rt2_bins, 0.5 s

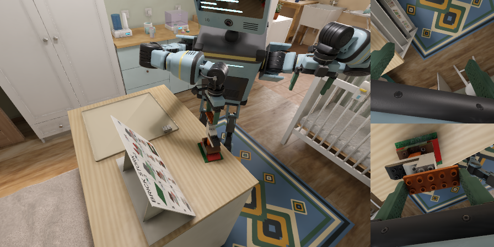R 439 -22 1044, 0 0 -100, -88 -48 0, 79. L 338 340 1185, 0 0 -100, 0 100 0, 110. Base. Camera 1100 17 1583, -72 -18 -67, -25 97 2

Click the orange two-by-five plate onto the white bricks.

0 129 128 114 128 128 129 95 128 128 128 128 128 128 0 128 128 128
